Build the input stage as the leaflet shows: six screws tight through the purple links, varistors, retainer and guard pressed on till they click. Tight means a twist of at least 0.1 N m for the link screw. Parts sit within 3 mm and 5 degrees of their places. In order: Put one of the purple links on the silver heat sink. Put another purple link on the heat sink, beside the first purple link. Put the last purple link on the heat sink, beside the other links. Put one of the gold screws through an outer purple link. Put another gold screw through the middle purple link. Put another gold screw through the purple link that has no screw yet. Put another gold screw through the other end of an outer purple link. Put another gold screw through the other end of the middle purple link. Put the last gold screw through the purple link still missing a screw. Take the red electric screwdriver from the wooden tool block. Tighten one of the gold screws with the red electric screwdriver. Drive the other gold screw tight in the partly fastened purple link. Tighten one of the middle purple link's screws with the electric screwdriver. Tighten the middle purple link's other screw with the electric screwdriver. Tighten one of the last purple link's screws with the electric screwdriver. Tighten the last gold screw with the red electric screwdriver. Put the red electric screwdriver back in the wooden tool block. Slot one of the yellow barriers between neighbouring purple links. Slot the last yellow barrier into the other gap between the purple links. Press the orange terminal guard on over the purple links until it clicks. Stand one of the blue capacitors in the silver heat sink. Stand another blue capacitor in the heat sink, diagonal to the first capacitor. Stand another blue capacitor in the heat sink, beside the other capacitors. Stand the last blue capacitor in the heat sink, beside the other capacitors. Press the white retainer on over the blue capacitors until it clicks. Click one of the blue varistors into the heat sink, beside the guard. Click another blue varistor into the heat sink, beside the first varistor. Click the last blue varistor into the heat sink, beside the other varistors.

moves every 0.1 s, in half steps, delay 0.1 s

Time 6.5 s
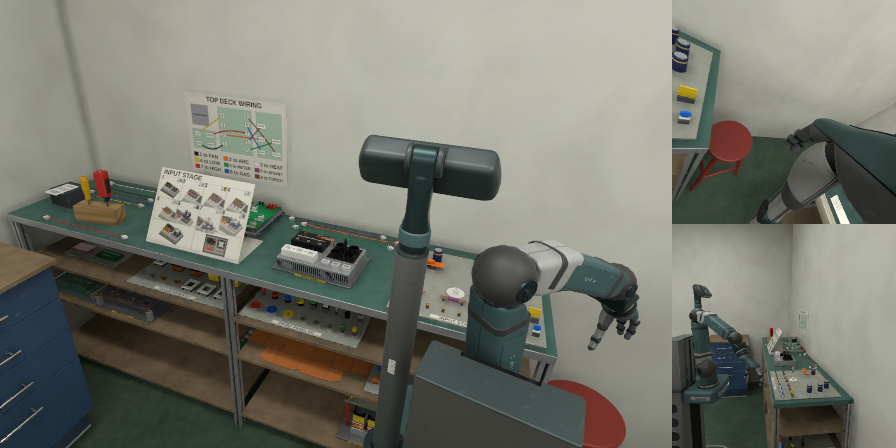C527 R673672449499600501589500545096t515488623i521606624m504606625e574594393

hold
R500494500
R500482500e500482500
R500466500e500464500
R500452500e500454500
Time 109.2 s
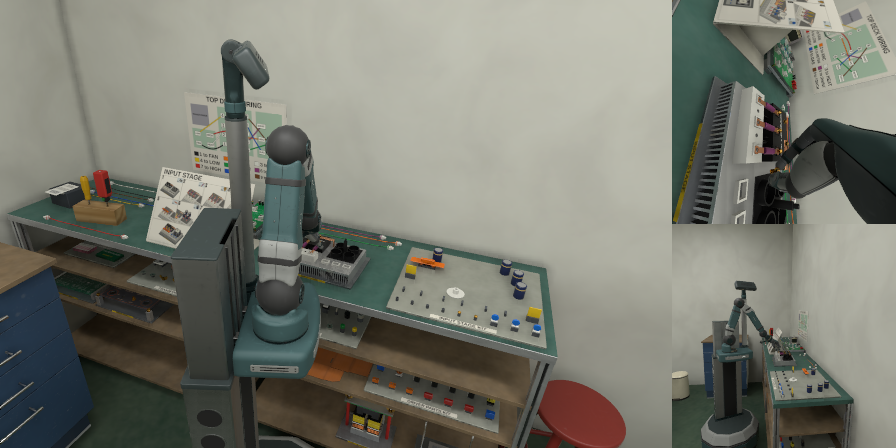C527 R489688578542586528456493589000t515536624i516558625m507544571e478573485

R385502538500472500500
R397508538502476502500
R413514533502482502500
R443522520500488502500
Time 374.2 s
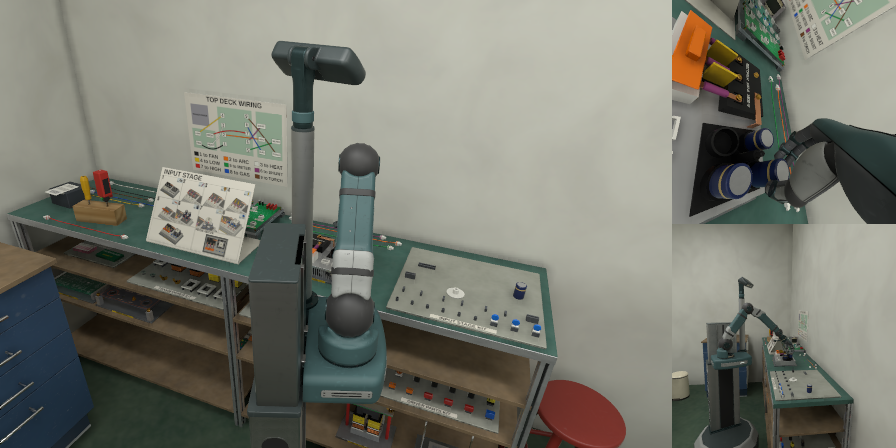C527 R526687593530595512466499594028t514525624i524568625m506569625e520583491

hold
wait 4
R500502500
R500504500
R500508500
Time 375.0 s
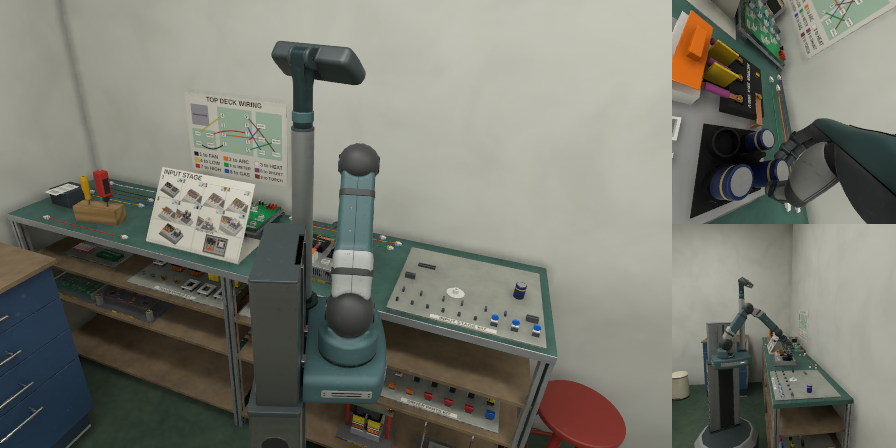C527 R526688593530595512465499594028t514525624i524568625m506569625e519584491

R499514498
R499522498
R500524500
R502518499
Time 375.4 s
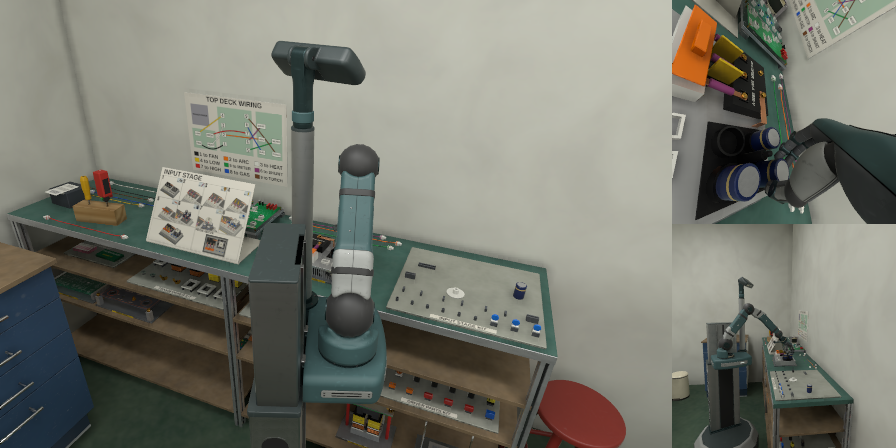C527 R526692593530595512465499594028t514525624i524568625m506569625e520585493

hold
hold
hold
hold
hold
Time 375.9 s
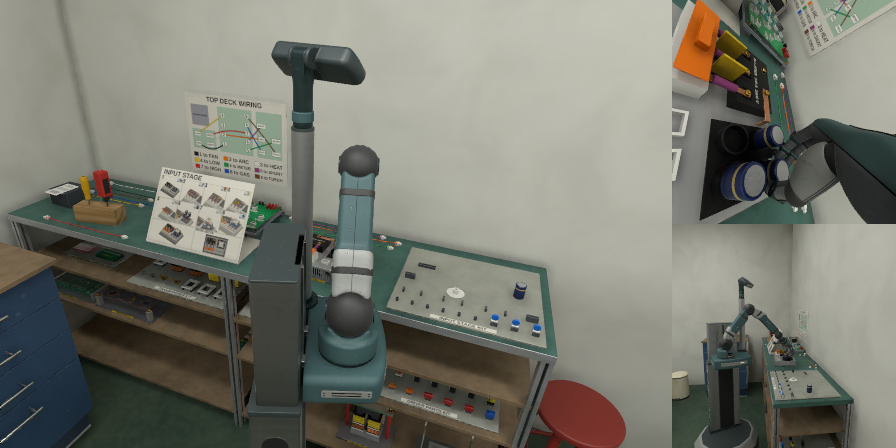C527 R526693593530595512466499594028t514525624i524568625m506569625e520585493

hold
Rt501506499i500497499m500497499
Rt500501500i500499500m500499500
Rt500498500i500502500m500502500
Rt500496500i500504500m500505500
Rt500496500i500505500m500505500
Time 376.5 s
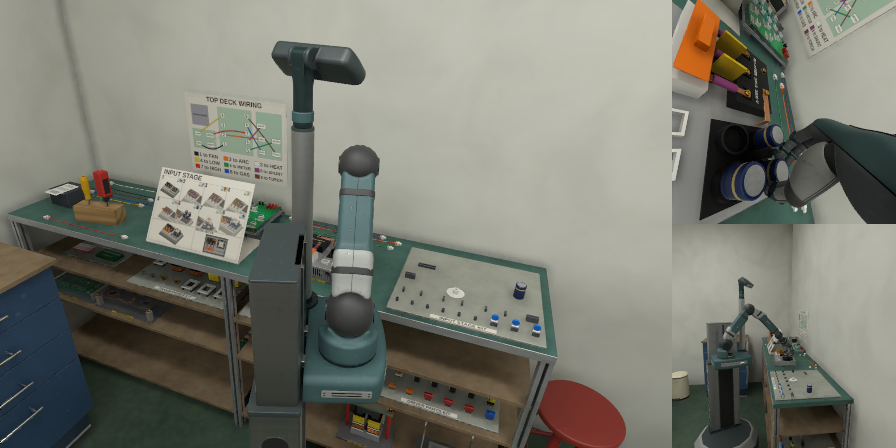C527 R526693593530595512466499594032t514523625i524570626m506571625e520585493

Rm500502500
hold
hold
Ri500501500
hold
Ri500501500
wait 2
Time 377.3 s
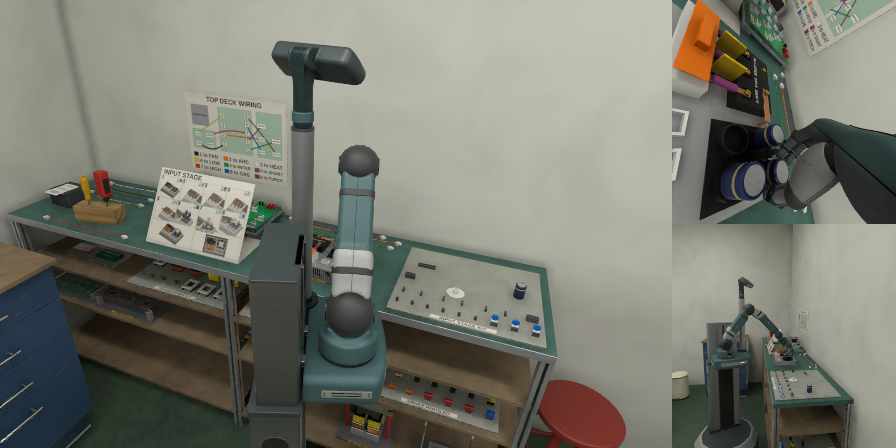C527 R526693593530595512466499594039t514520625i524574625m506574625e520585493

R500478500
R508458497500502500500
R539454487500508500500
R575468476500514500500
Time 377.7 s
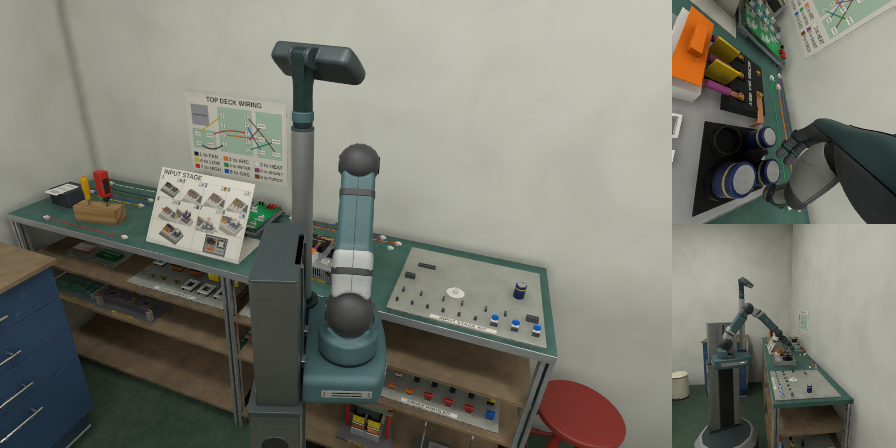C527 R529686592531595512467499595039t514520625i524575625m506574625e520583490

R601480472500520500500i500499500
R611486473500522500500t501500500
R615492473499522498500
R618496473499522498500
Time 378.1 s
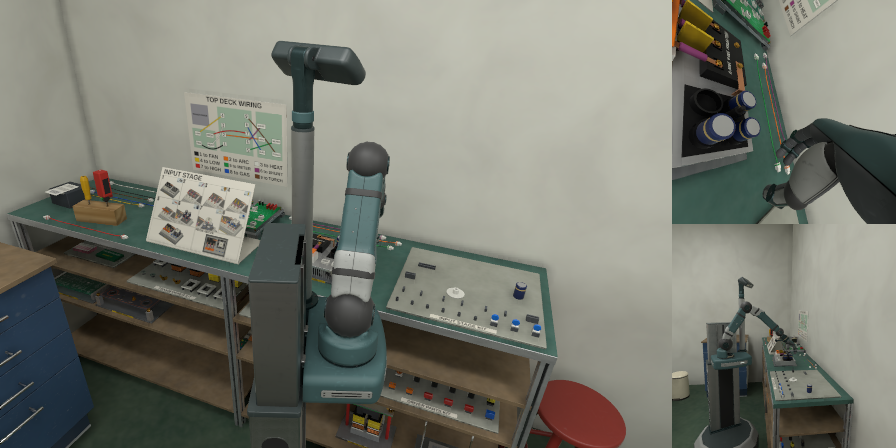C527 R549683587532595507481499598039t515520625i524574625m506574625e526581486

R618498473499522498500
R617500469500522500500
R617500464499522498500
R614500459499522498500
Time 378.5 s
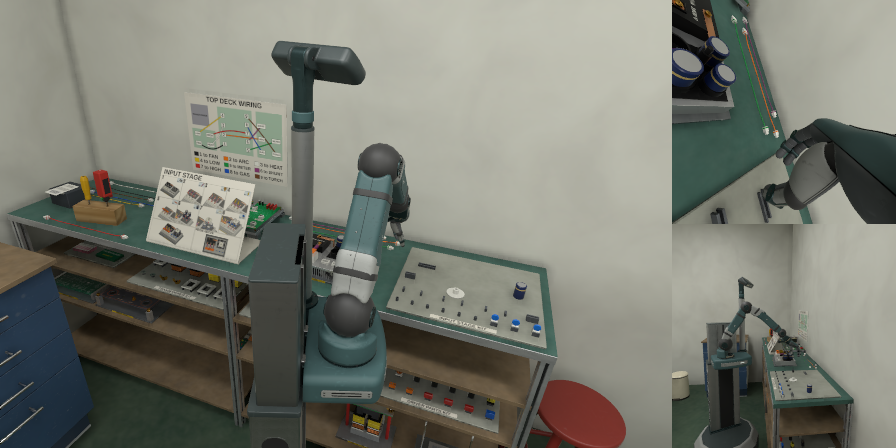C527 R572683581533594502497499600039t515520625i524574625m506574625e533581484

R613500458499522498500
R613500455500522500500
R614500456500522500500
R614500456501522497500
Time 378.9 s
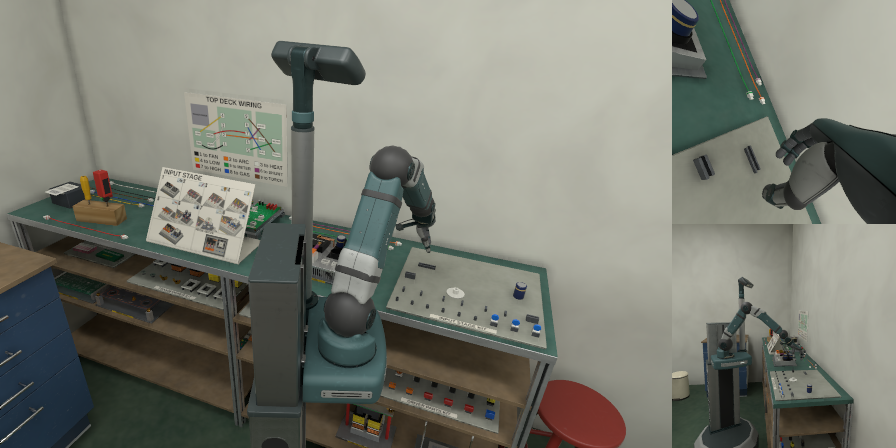C527 R594683572532595496513500599039t515520625i524574625m506574625e540582483

R614500459501520497500
R614502459499520498500
R615506461499520498500
R614510464500520500500
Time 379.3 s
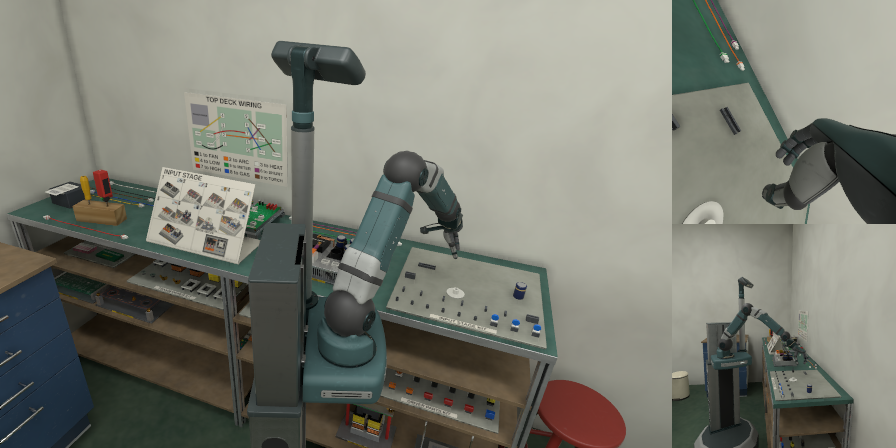C527 R617684565532594491527500596039t515520625i524574625m506574625e548586483

R612518465499518498500
R614524466499516498500
R611530466499516498500
R610532464502516499500
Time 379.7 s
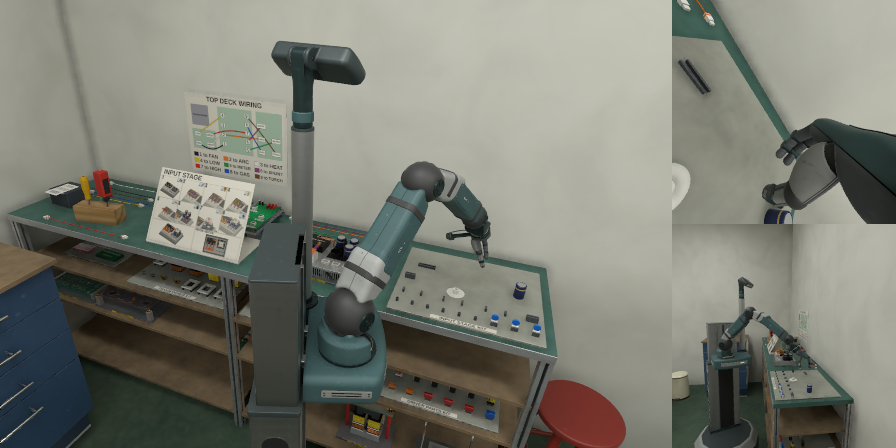C527 R639688558530594487539501592039t515520625i524574625m506574625e560593485

R609532462502516499500
R605532460501516497500
R591528461499512498500
R573524466499510498500
